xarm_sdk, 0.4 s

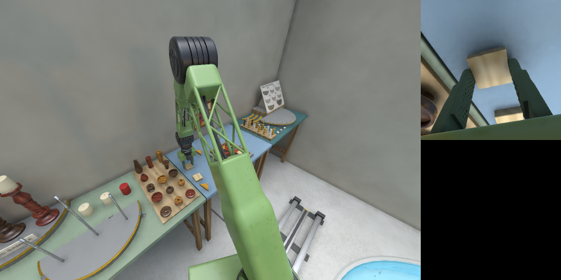R 721 180 14, 0 0 -100, 36 -93 0, 48. Base. Head -12 36. Camera 26 176 721, 79 -17 -58, -21 -98 0
arm.set_servo_cartesian([721.4, 180.3, 14.1, 179.8, -0.2, 20.9])
arm.set_gripper_position(394)
base.move(0.0, 0.0, 0.0)
head.move(-12.2, 35.6)

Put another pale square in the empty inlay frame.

arm.set_servo_cartesian([722.9, 177.0, 34.4, 179.8, -0.2, 21.0])
arm.set_gripper_position(328)
base.move(0.1, -0.1, 0.0)
head.move(-12.0, 35.6)
